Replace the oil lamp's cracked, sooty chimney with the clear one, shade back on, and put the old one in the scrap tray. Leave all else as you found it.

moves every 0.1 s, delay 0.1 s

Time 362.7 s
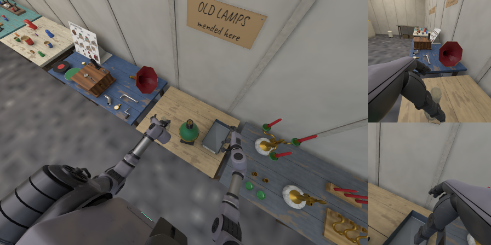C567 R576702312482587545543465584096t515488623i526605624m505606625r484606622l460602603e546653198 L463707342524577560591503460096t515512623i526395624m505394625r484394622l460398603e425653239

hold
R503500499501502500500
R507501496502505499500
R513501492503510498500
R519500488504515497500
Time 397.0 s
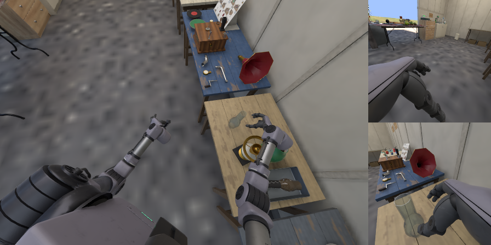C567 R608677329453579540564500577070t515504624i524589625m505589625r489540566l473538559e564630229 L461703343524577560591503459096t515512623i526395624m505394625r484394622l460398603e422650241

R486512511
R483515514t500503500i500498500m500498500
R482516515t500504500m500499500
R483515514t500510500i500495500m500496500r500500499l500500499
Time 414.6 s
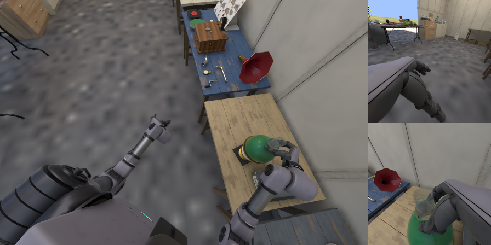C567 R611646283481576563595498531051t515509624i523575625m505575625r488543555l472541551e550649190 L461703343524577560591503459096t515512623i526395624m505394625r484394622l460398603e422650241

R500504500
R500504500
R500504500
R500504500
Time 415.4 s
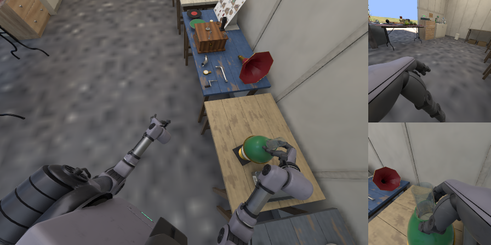C567 R611649283481576563595498531051t515509624i523575625m505575625r488543555l472541551e548650189 L461703343524577560591503459096t515512623i526395624m505394625r484394622l460398603e422650241

hold
R500501500t500518499i500492499m500491498
Rt500506500i500497500m500497500
Rt500499500i500501500m500501500
hold
Ri500501500m500501500
Rt500499500i500501500m500501500
Rt500497500i500503500m500503500
Rt500494500i501508500m500509500r500499503l500499502
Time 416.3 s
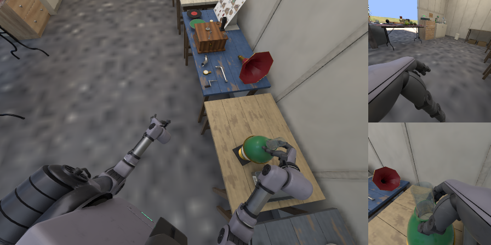C567 R611649283481576563595498531056t516506624i523577625m505577625r488543555l472541551e548650189 L461703343524577560591503459096t515512623i526395624m505394625r484394622l460398603e422650241

Rt500497500i501509500m500509500r500497506l501498505
Rt499500500r500498507l501497506
R500499499t500501500i500504500m500504500r500499506l500498505
R502496491t500497500i501506500m500506500r500500504l500500503
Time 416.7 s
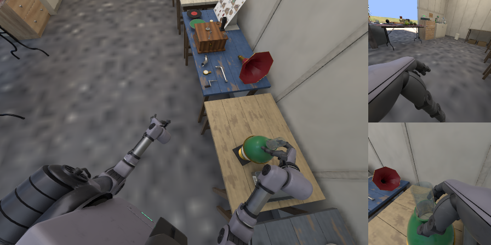C567 R611649283481576563595498531069t515503624i524587625m505587625r489540563l473537557e548650189 L461703343524577560591503459096t515512623i526395624m505394625r484394622l460398603e422650241

R506492481t500493500i501508500m500509500r500500503l500500502
R511487469i501507500m500508500
R514483460t500498500l500500501
R515482457
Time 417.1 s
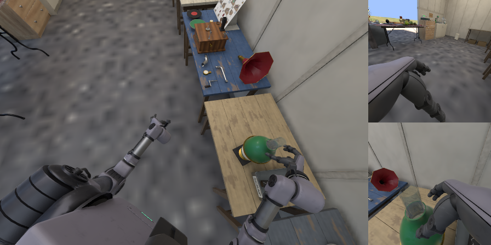C567 R615644271482576563595498531084t515496624i525596626m505596625r489540566l473537559e561647171 L461703343524577559591503459096t515512623i526395624m505394625r484394622l460398603e422650241

R514484459500500500500
R510487468
R506491478
R503496490
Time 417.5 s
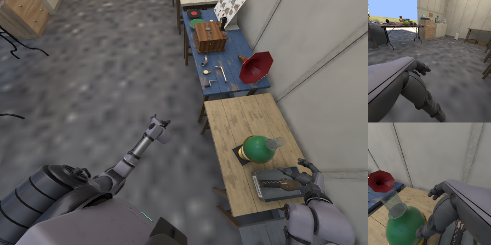C567 R620639258482576562595498530084t515497624i525596625m505596625r489540566l473538559e577633148 L461703343525577559591503459096t515512623i526395624m505394625r484394622l460398603e422650241

hold
hold
R500500500
hold
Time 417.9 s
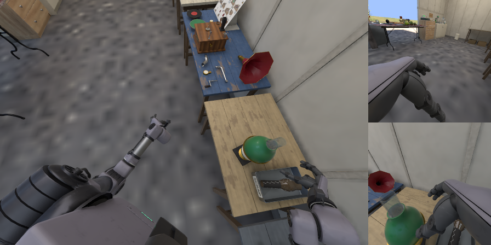C567 R620638256481576563595498530084t515497624i525596625m505596625r489540566l473538559e582626142 L461703343524577560591503459096t515512623i526395624m505394625r484394622l460398603e422650241

hold
hold
hold
hold
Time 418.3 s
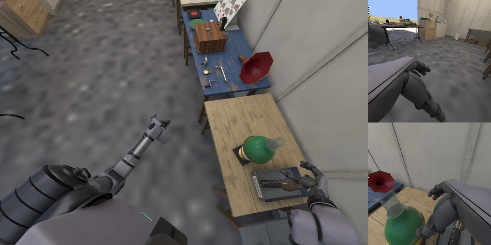C567 R620638256482576563595498531084t515497624i525596625m505596625r489540566l473538559e582626142 L461703343524577560591503459096t515512623i526395624m505394625r484394622l460398603e422650241

hold
hold
hold
hold
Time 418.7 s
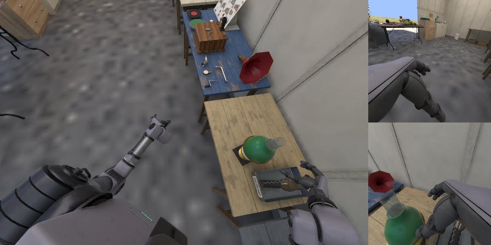C567 R620638256482576563595498531084t515497624i525596625m505596625r489540566l473538559e582626142 L461703343524577560591503459096t515512623i526395624m505394625r484394622l460398603e422650241

done
